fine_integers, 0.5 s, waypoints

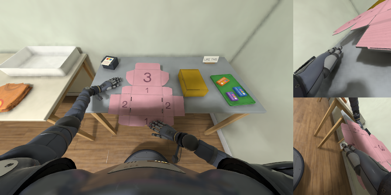R 292 -107 709, 16 3 -99, 57 81 12, 30, tips 56 104 75, 26 144 97, 4 154 101, -18 145 97, -39 121 88. L 677 280 725, 35 -31 -88, -65 59 -47, 30, tips 55 -104 75, 27 -144 97, 5 -153 101, -18 -145 98, -40 -121 87. Base. Head 0 55. Camera 122 0 1392, 57 0 -82, 0 -100 0
29207,-10733,70884,9177,28498,1198,3031,5568,10368,7488,2646,14356,9659,437,15442,10091,-1754,14498,9749,-3926,12082,8800,67656,28049,72509,-11601,26256,-6531,2983,5498,-10379,7456,2700,-14379,9656,475,-15344,10140,-1757,-14497,9769,-3968,-12140,8728,0,0,0,-2,9600

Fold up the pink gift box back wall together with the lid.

29183,-10780,70610,9111,28589,1104,2867,5564,10375,7481,2640,14296,9716,491,15250,10324,-1717,14477,9789,-4011,12339,8477,67897,24338,72154,-11611,26248,-6530,2988,5499,-10375,7459,2699,-14355,9571,475,-15346,10136,-1787,-14467,9790,-4055,-12397,8367,9,0,3,-9,9598
